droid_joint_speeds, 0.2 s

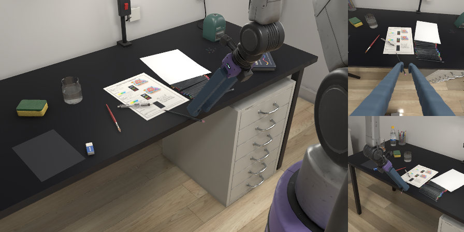R joints 38 47 136 -24 -37 -2, 626 -328 59, 55 -11 -83, -20 -98 -1, 25. Torso joints 199. Camera -49 502 765, 57 -59 -58, -72 -70 0

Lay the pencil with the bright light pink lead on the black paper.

[0.34, 0.03, -0.13, -1.04, 0.08, 0.06, 0.87, 0.000]
